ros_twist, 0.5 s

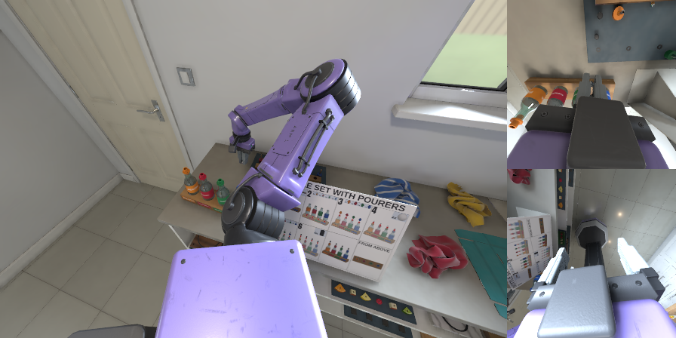R 483 -73 433, 0 0 -100, 0 -100 0, 94. L 62 640 185, 1 1 -100, 81 -58 0, 9. Base. Head 85 46. Camera 57 81 702, 6 69 -72, 100 -9 0

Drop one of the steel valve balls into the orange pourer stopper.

right_twist: {linear: {x: 0.000, y: 0.000, z: 0.000}, angular: {x: 0.00, y: 0.00, z: 0.00}}
right_gripper: {position: 0.094}
left_twist: {linear: {x: -0.221, y: -0.028, z: 0.052}, angular: {x: -0.01, y: 0.01, z: 0.02}}
left_gripper: {position: 0.000}
cmd_vel: {linear: {x: 0.000, y: 0.000}, angular: {z: 0.000}}
head: {pan: 0.00, tilt: 0.00}
